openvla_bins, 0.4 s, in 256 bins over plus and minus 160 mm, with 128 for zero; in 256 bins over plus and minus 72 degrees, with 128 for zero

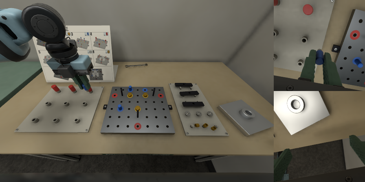R 522 86 256, -1 67 74, 100 0 1, 110. L -213 -21 372, 0 67 74, 100 0 0, 15. Base. Head 0 48. Camera 383, 0 -67 -74

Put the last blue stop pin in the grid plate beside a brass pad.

128 128 128 128 128 128 255 201 112 142 128 128 128 18 128 128 128 128 128
